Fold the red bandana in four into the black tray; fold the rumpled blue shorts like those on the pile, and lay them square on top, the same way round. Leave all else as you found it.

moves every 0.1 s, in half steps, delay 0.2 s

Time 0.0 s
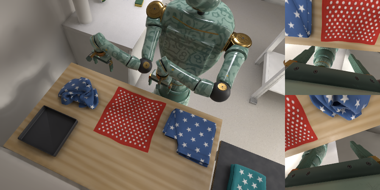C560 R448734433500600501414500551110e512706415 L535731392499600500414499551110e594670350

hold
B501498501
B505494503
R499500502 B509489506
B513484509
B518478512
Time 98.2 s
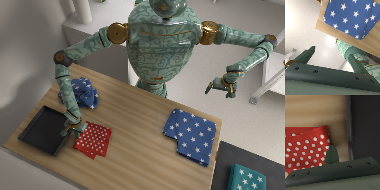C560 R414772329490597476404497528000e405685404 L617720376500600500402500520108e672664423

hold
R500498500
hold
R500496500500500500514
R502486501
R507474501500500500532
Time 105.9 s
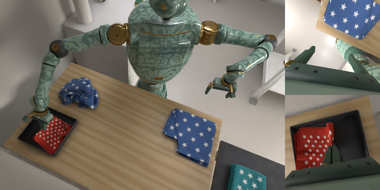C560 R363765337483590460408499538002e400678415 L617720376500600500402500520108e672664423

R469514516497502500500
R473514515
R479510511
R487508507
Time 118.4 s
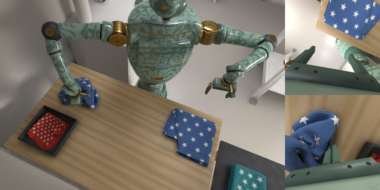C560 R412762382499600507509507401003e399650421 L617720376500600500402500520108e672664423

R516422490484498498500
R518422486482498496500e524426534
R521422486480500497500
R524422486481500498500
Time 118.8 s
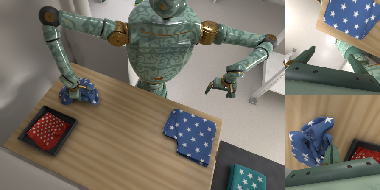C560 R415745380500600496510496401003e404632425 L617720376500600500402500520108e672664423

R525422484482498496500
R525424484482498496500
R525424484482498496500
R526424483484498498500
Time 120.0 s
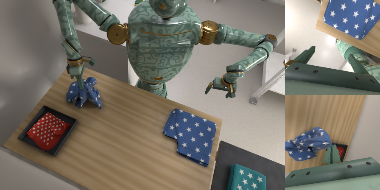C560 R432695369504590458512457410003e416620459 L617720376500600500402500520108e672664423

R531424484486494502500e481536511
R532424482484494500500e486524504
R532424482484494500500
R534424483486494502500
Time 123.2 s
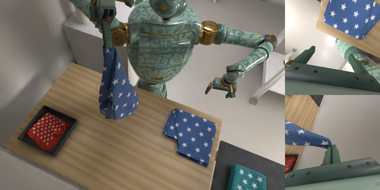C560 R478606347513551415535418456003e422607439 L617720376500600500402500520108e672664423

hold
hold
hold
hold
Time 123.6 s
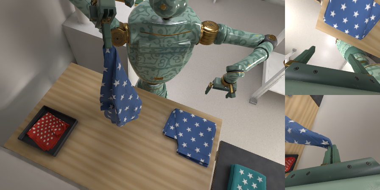C560 R478606347513551415535417456003e422607439 L617720376500600500402500520108e672664423

hold
hold
hold
hold
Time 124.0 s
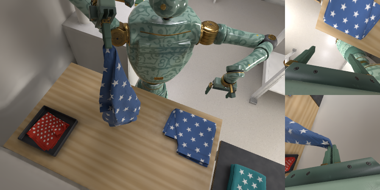C560 R478606347513551415535418456003e422607439 L617720376500600500402500520108e672664423

hold
hold
hold
hold
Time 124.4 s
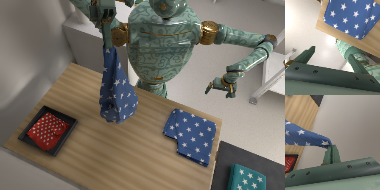C560 R478606347513551415535418456003e422607439 L617720376500600500402500520108e672664423

hold
hold
hold
hold
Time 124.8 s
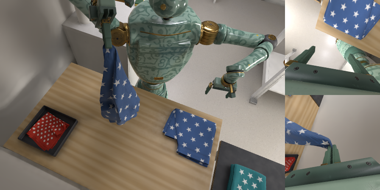C560 R478606347513551415535418456003e422607439 L617720376500600500402500520108e672664423

hold
hold
hold
hold
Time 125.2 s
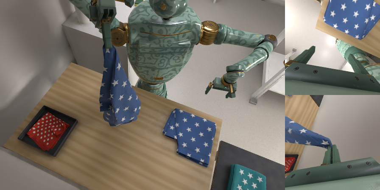C560 R478606347513551415535418456003e422607439 L617720376500600500402500520108e672664423

hold
hold
hold
hold
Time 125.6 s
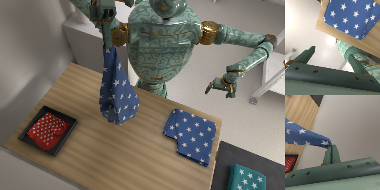C560 R478606347513551415535418456003e422607439 L617720376500600500402500520108e672664423

hold
hold
hold
hold
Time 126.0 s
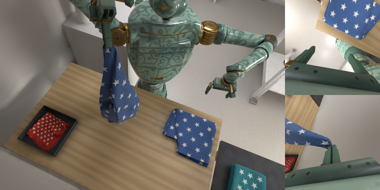C560 R478606347513551415535418456003e422607439 L617720376500600500402500520108e672664423

hold
hold
hold
hold
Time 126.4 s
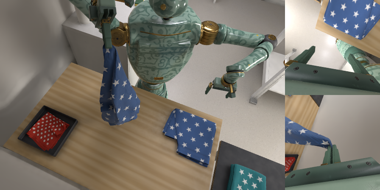C560 R478606347513551415535418456003e422607439 L617720376500600500402500520108e672664423

hold
hold
hold
hold
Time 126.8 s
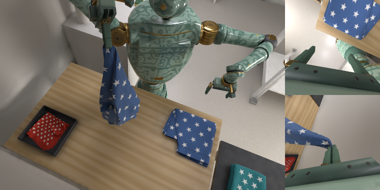C560 R478606347513551415535418456003e422607439 L617720376500600500402500520108e672664423

hold
hold
hold
hold
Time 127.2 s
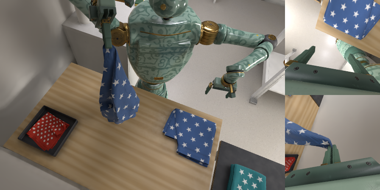C560 R478606347513551415535418456003e422607439 L617720376500600500402500520108e672664423

hold
hold
hold
hold
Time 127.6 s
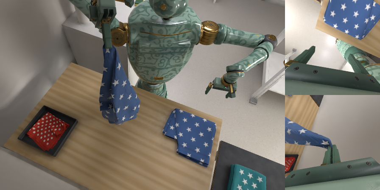C560 R478606347513551415535418456003e422607439 L617720376500600500402500520108e672664423

hold
hold
hold
hold
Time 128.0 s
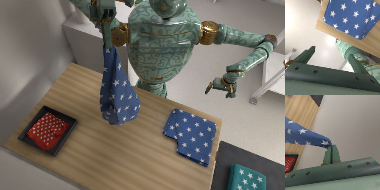C560 R478606347513551415535418456003e422607439 L617720376500600500402500520108e672664423

hold
hold
hold
hold
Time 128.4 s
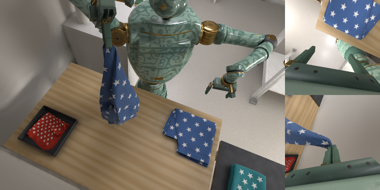C560 R478606347513551415535418456003e422607439 L617720376500600500402500520108e672664423

hold
hold
hold
hold
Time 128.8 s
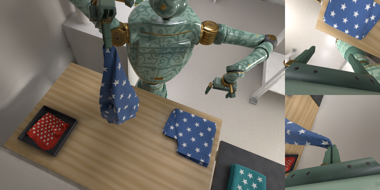C560 R478606347513551415535418456003e422607439 L617720376500600500402500520108e672664423

hold
hold
hold
hold
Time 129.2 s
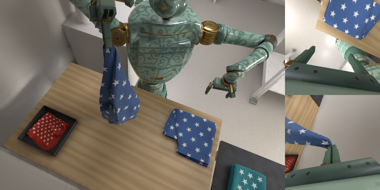C560 R478606347513551415535418456003e422607439 L617720376500600500402500520108e672664423

hold
hold
hold
hold
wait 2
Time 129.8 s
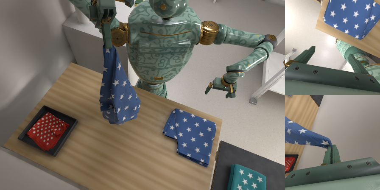C560 R478606347513551415535418456003e422607439 L617720376500600500402500520108e672664423

hold
hold
hold
hold
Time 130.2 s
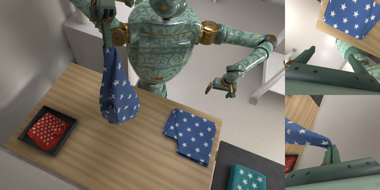C560 R478606347513551415535418456003e422607439 L617720376500600500402500520108e672664423

hold
hold
hold
hold
hold
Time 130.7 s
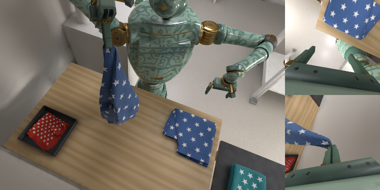C560 R478606347513551415535418456003e422607439 L617720376500600500402500520108e672664423

hold
hold
hold
hold
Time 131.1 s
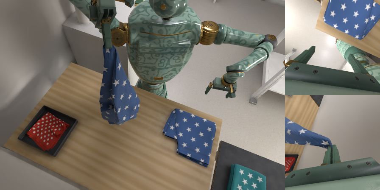C560 R478606347513551415535418456003e422607439 L617720376500600500402500520108e672664423

hold
L489498494496506505500
L474496487491512511500
L462494480486516517500
L454492474484520520495
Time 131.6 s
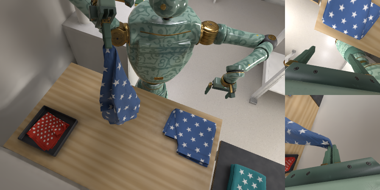C560 R478606347513551415535418456003e422607439 L613720374494600496404496526108e672664423

L450492473483522522500
L450492473481522524497
L450490473481522524500
L450490473481522524497
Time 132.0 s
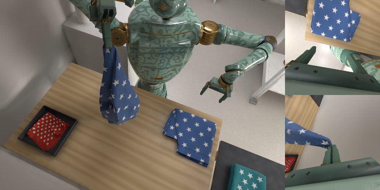C560 R478606347513551415535418456003e422607439 L603718368477596486411485543100e672665422

L449490475481524524500
L449490475481524524497
L449490475483522525500
L450490476483522525497
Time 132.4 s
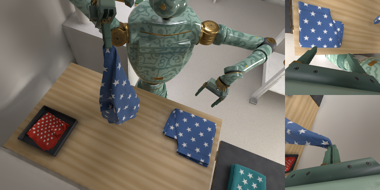C560 R478606347513551415535418456003e422607439 L591716362458588479423477560094e671666420

L450488476481522524500
L450488476481522524497
L450488476481522524500
L450488476481522524497
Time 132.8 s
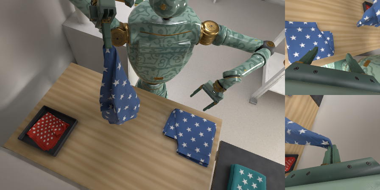C560 R478606347513551415535418456003e422607439 L582714357442578478437474573088e670669416

L451488479481522524500
L451488479483522522497e488518473
L451488479483522522500e483518466
L451488479483522525497
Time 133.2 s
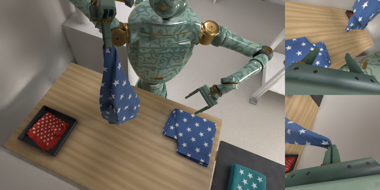C560 R478606347513551415535418456003e422607439 L571712352426564479455476586082e667673410

L452488480481524524500
L454488481483524522497
L454488481483522522500
L452488480481522524500
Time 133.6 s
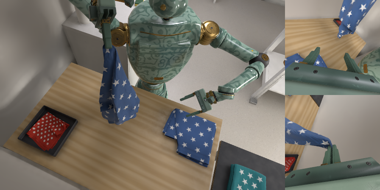C560 R478605347513551415535418456003e422607439 L560709348413548487476481595076e662680403

L452486480481522524500
L455486482483522522495
L460488483484520520500
L466490486485516519500
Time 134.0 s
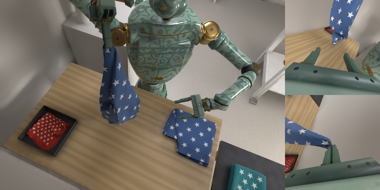C560 R478606347513551415535418456003e422607439 L550707343405531498495491599071e654691395

L473492492489512514500
L482494494493508509500
L491498498
L497498500
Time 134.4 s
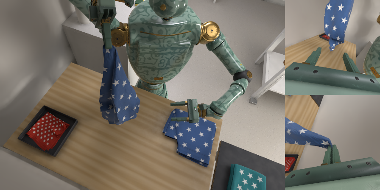C560 R478606347513551415535418456003e422607439 L544705341402520505505500600071e647698391

L500498500500500500500
hold
hold
hold
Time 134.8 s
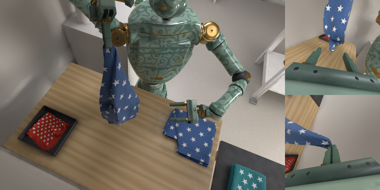C560 R478606347513551415535418456003e422607439 L543705340402520506506500600071e646698391

R506498502499494502500 L502498501500502500500
R512498504497488500500 L504498501500504497500
R518498506498484499500 L504498501498508496500
R522496507500480500500 L506498499498508496500e489504494
R525496507500478500500 L506498499500508497500
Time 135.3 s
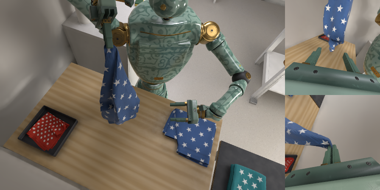C560 R480606347518551416538417458003e421608438 L544705340403521508508500600071e646697390

R525498507498478499500 L507500501500508497500
R525498507498476499500 L507498501498510496500
R524498509500476500500 L506498499498510496500e490498490
R522498507500478500500 L506498499498508496500
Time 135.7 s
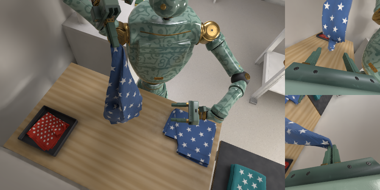C560 R486605349533551421545417466003e418611434 L546705340404524515515501599071e644697388

R525498507498478499500 L506498499499508494500e489502491
R527496508498478499500 L507498501499508494500
R524498509500478500500 L506498499498508496500
R523496510500476500500 L506498499498510496500
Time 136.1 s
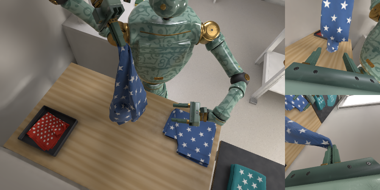C560 R490605350545551426549417473003e416613430 L547704340406527520521501598071e642697386

R524498509498476499500 L506498499498510496500
R522498507500478497500 L508498499498508496500
R521498509500478500500 L508498499498508496500
R523496510500478500500 L507498501500508497500e487500490
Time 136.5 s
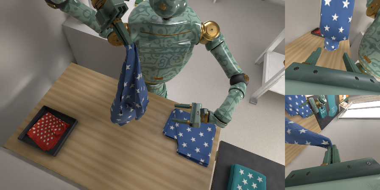C560 R496605351558551436553417482003e415615425 L548704339409531526528502596071e640695384

R524498509498478499500 L506498499500508497500
R524498509498476499500 L506498499498508496500e486502489
R523498510500476500500e501510470 L506498499499510494500
R523498510500478500500e499512466 L507498501499510494500
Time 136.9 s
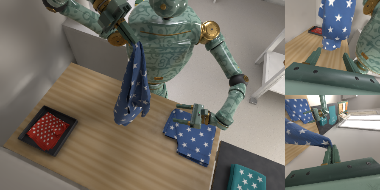C560 R501605353568551447555417492003e415615420 L550704339411533532534502594071e638695382

R523498510498478499500e500512464 L508496499498508496500
R523496510498478499500e501514457 L507498501498508496500
R523498510501478498500e501520447 L506498499498508496500
R521498509501478498500e505524442 L507498498498508496500e486496489
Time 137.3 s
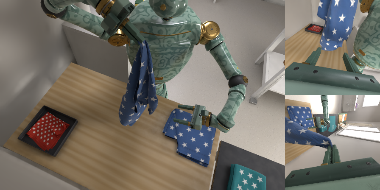C560 R506605355576551459556417501003e415618412 L551704339415537537540501591071e636693380

R521498509500478500500e507526442 L507498498498508496500
R521498512500476500500e512526443 L507498501500510497500e485500490
R521496512498476499500e513526444 L507496501498510496500
R520498510498480499500e515524448 L506498499498508496500e483504492
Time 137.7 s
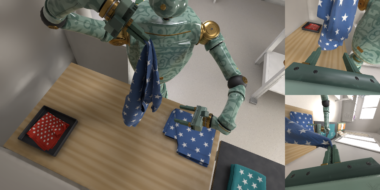C560 R510605357581551472555417510003e417623400 L553703338418539543547501588071e633692377

R517498508501484498500e516520454 L506498499500506497500e481512495
R512496507501486498500e513516464 L504500501500504497500e484512498
R508498506498490499500e510512477 L503498500500504497500e488506499
R503498505
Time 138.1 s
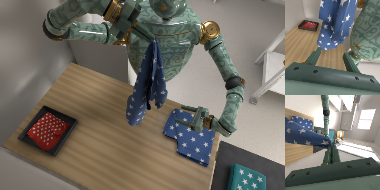C560 R514605358584550482553417516003e420627390 L554703338421541546550500586071e630693376

hold
L500498503
hold
hold
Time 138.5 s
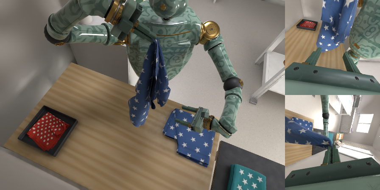C560 R514605359585550484552417519003e421628389 L554703338423542547552500586071e629694376

R500498500501498498500
hold
R500498503500500500500
hold
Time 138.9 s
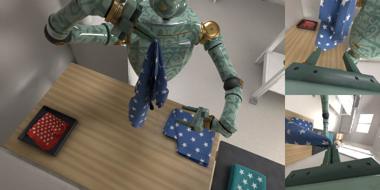C560 R514605359585550485552417519003e421628389 L554703338422542547552500586071e629694376

R500498503
hold
hold
hold
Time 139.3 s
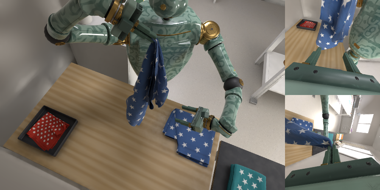C560 R514605359585550485552417518003e421628389 L554703338422542547552500586071e629694376

hold
hold
hold
hold
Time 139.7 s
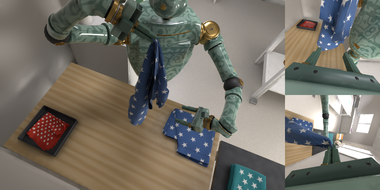C560 R514605359585550485552417518003e421628389 L554703338422542547552500586071e629694376

hold
hold
hold
hold
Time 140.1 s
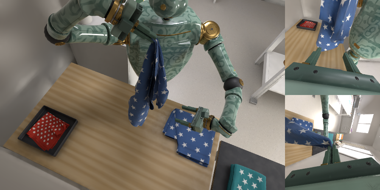C560 R514605359585550485552417518003e421628389 L554703338422542547552500586071e629694376

hold
hold
hold
hold
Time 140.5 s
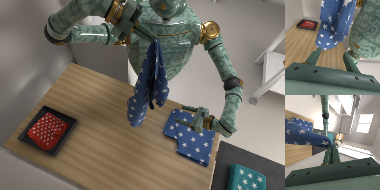C560 R514605359585550485552417518003e421628389 L554703338422542547552500586071e629694376

hold
hold
hold
hold
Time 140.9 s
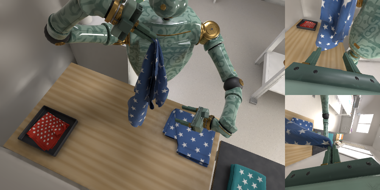C560 R514605359585550485552417518003e421628389 L554703338422542547552500586071e629694376

hold
hold
hold
hold
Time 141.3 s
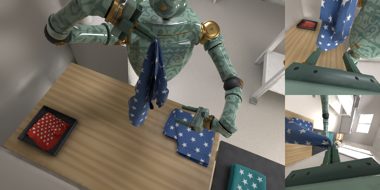C560 R514605359585550485552417518003e421628389 L554703338422542547552500586071e629694376

hold
hold
hold
hold
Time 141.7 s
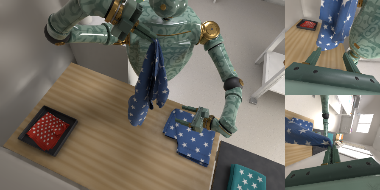C560 R514605359585550485552417518003e421628389 L554703338422542547552500586071e629694376

hold
hold
hold
hold
